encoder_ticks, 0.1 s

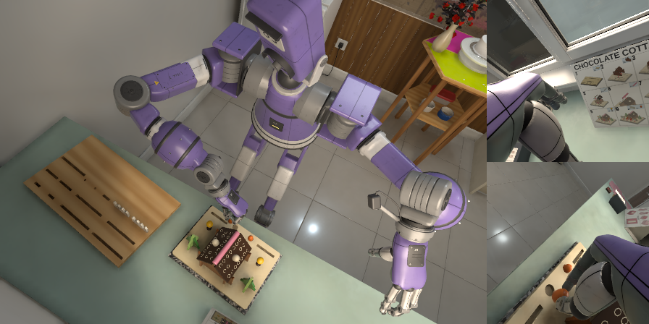R joints 113 35 -114 123 64 -32 -4, 369 25 77, 20 2 -98, -13 99 -1, 3, tips 15 35 125, 16 60 126, 7 45 63, -10 43 56. L joints 100 69 -31 109 62 -115 50, 463 400 396, 0 0 -100, -86 -50 0, 96, tips 15 12 123, 21 -106 124, 4 -106 125, -13 -107 122. Torso joints 436. Base. Camera 802 145 1057, -55 -16 -82, -47 87 14
3338,2446,751,3444,2781,1679,2002,3,15,35,125,16,60,126,7,45,63,-10,43,56,3185,2828,1691,3294,2752,745,2615,96,15,12,123,21,-106,124,4,-106,125,-13,-107,122,436,0,0,2048

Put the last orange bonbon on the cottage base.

3290,2408,765,3415,2719,1672,2042,0,16,48,121,17,47,122,7,45,63,-10,43,56,3185,2828,1691,3294,2753,745,2616,96,15,12,123,21,-106,124,4,-106,125,-13,-107,122,436,0,0,2048
